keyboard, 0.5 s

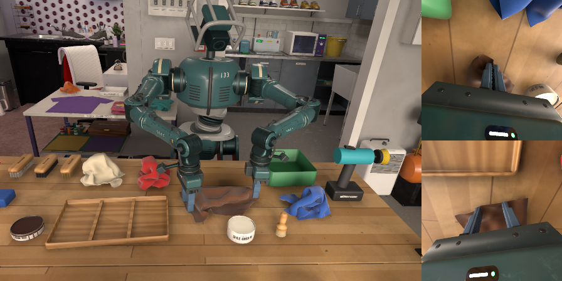R -42 590 769, 0 100 0, -37 0 93, 45. L 184 573 814, 0 100 1, 2 1 -100, 3. Base. Camera 604, 2 43 90, 100 -6 0

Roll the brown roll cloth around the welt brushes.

R> w2 x8 L> x3
